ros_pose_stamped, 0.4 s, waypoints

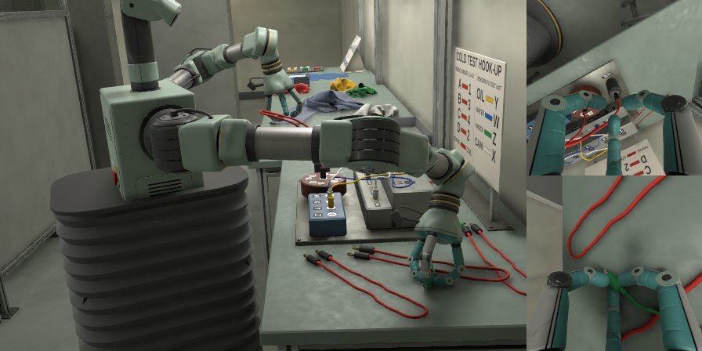R 471 -418 7, -47 -35 -81, 66 48 -58, 14, tips 0 -16 133, 13 6 133, -13 6 133. L 474 290 228, 26 5 -97, 33 94 13, 25, tips 0 21 133, 18 -11 133, -18 -10 132. Base. Camera -138 -1248 561, 31 91 -29, 94 -34 -8
right_pose: {position: {x: 0.4710, y: -0.4175, z: 0.0069}, orientation: {x: -0.431, y: -0.849, z: 0.274, w: 0.138}}
right_gripper: {position: 0.0142}
right_thumb: {thumb_x: 0.0000, thumb_y: -0.0157, thumb_z: 0.1325}
right_index: {index_x: 0.0135, index_y: 0.0062, index_z: 0.1329}
right_middle: {middle_x: -0.0133, middle_y: 0.0063, middle_z: 0.1330}
left_pose: {position: {x: 0.4743, y: 0.2901, z: 0.2281}, orientation: {x: 0.173, y: 0.976, z: 0.046, w: 0.124}}
left_gripper: {position: 0.0253}
left_thumb: {thumb_x: 0.0000, thumb_y: 0.0208, thumb_z: 0.1325}
left_index: {index_x: 0.0179, index_y: -0.0105, index_z: 0.1326}
left_middle: {middle_x: -0.0176, middle_y: -0.0105, middle_z: 0.1325}
base: {forward: 0.0000, left: 0.0000, turn_left: 0.000}

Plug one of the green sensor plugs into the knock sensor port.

right_pose: {position: {x: 0.4707, y: -0.4183, z: -0.0001}, orientation: {x: -0.431, y: -0.848, z: 0.275, w: 0.140}}
right_gripper: {position: 0.0000}
right_thumb: {thumb_x: 0.0000, thumb_y: -0.0136, thumb_z: 0.1305}
right_index: {index_x: 0.0075, index_y: 0.0041, index_z: 0.1290}
right_middle: {middle_x: -0.0073, middle_y: 0.0042, middle_z: 0.1291}
left_pose: {position: {x: 0.4745, y: 0.2898, z: 0.2281}, orientation: {x: 0.173, y: 0.976, z: 0.046, w: 0.123}}
left_gripper: {position: 0.0256}
left_thumb: {thumb_x: 0.0000, thumb_y: 0.0213, thumb_z: 0.1325}
left_index: {index_x: 0.0179, index_y: -0.0107, index_z: 0.1325}
left_middle: {middle_x: -0.0177, middle_y: -0.0106, middle_z: 0.1323}
base: {forward: -0.0001, left: -0.0002, turn_left: 0.000}
